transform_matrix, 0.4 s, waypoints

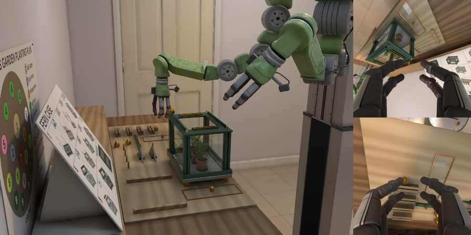R 587 -348 101, 6 3 -100, -18 98 2, 35, tips 18 -25 147, 18 26 147, -18 26 147, -18 -25 146. L 499 351 325, 49 -41 -77, 64 77 0, 34, tips 18 25 146, 18 -25 147, -18 -25 147, -18 25 147. Base. Camera 895 1278 550, -22 -94 -27, -97 23 -1
right matrix: -0.983 -0.176 0.059 0.587 -0.175 0.984 0.031 -0.348 -0.063 0.020 -0.998 0.101; gripper: 0.035; thumb: 0.018 -0.025 0.147; index: 0.018 0.026 0.147; middle: -0.018 0.026 0.147; ring: -0.018 -0.025 0.146
left matrix: -0.588 0.641 0.493 0.499 0.492 0.767 -0.411 0.351 -0.642 0.001 -0.767 0.325; gripper: 0.034; thumb: 0.018 0.025 0.146; index: 0.018 -0.025 0.147; middle: -0.018 -0.025 0.147; ring: -0.018 0.025 0.147
base: 0.000 0.000 0.000

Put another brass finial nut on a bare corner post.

right matrix: -0.990 -0.133 0.051 0.591 -0.133 0.991 0.011 -0.374 -0.052 0.004 -0.999 0.073; thumb: 0.018 -0.024 0.146; ring: -0.018 -0.025 0.147
left matrix: -0.588 0.642 0.492 0.499 0.493 0.767 -0.411 0.351 -0.641 0.001 -0.767 0.324; gripper: 0.035; index: 0.018 -0.026 0.146; middle: -0.018 -0.026 0.146; ring: -0.018 0.025 0.146
